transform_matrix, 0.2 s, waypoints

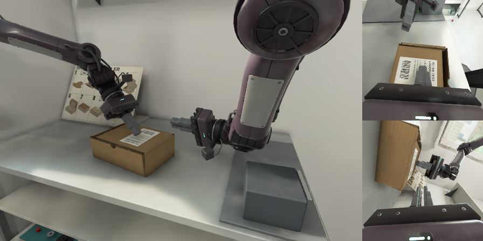R 507 -133 911, 10 99 -1, -42 5 91, 6. L 468 -14 878, -6 -64 -76, -99 10 0, 0. Base. Camera -14 -390 1123, 86 39 -33, 42 -91 0
right matrix: -0.903 -0.416 0.105 0.507 0.090 0.054 0.994 -0.133 -0.419 0.908 -0.011 0.911; gripper: 0.006
left matrix: -0.077 -0.995 -0.064 0.468 -0.760 0.100 -0.642 -0.014 0.646 -0.001 -0.764 0.878; gripper: 0.000
base: 0.000 0.000 0.000

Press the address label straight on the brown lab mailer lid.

right matrix: -0.903 -0.417 0.100 0.485 0.089 0.046 0.995 -0.163 -0.420 0.908 -0.005 0.927; gripper: 0.033
left matrix: -0.077 -0.995 -0.063 0.478 -0.761 0.100 -0.641 -0.015 0.644 -0.002 -0.765 0.868; gripper: 0.001
base: -0.001 0.000 0.000
